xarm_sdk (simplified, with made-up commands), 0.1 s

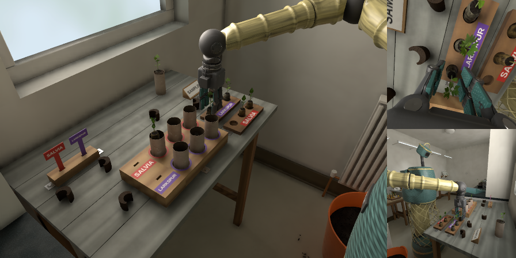R 728 -248 903, 0 0 -100, -100 -6 0, 40. Camera 258 434 1451, 49 -61 -62, -78 -62 0
arm.set_servo_cartesian([727.9, -248.0, 902.7, 179.9, 0.2, -86.8])
arm.set_gripper_position(301)

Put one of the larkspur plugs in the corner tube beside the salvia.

arm.set_servo_cartesian([727.6, -247.1, 900.0, 179.9, 0.2, -86.8])
